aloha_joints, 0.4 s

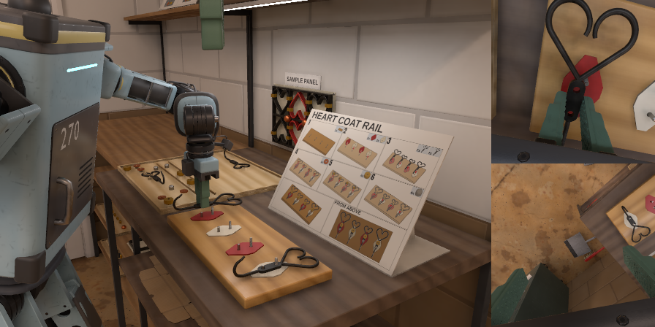R joints 147 57 -101 98 -60 113 -135, 380 -336 458, 0 0 -100, 0 100 0, 110. L joints 75 44 -84 128 68 -92 -71, 318 164 62, 0 1 -100, 45 -89 -1, 18. Torso joints 502. Base. Camera 398 -835 457, 3 96 -29, 100 -4 -2
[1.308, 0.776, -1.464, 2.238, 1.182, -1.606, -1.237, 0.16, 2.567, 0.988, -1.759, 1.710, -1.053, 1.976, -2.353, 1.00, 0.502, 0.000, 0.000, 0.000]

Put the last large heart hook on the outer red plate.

[1.312, 0.750, -1.462, 2.204, 1.181, -1.605, -1.246, 0.08, 2.566, 0.989, -1.759, 1.710, -1.053, 1.976, -2.354, 1.00, 0.503, 0.000, 0.000, 0.000]
